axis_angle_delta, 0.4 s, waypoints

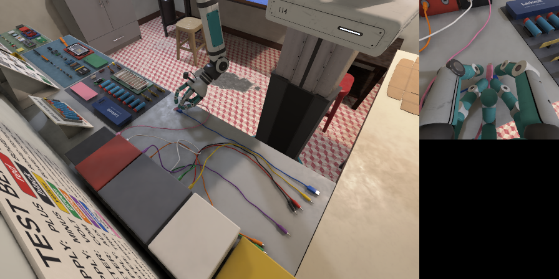R 371 -336 36, 80 -18 -57, -58 -48 -66, 23, tips 0 -29 147, 27 -9 146, 5 7 147, 12 -17 93, -8 -3 147. Base. Camera 733 250 669, -40 -45 -80, -72 70 -3

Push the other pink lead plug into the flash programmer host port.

position: 15.3 4.5 1.4; rotation: 0.02 -0.06 1.00 21.2; gripper: 2.1; thumb: 0.0 0.0 0.0; index: 0.0 0.0 0.0; middle: -0.2 -0.1 -0.1; ring: 0.0 0.0 0.0; little: 0.3 0.1 -0.2
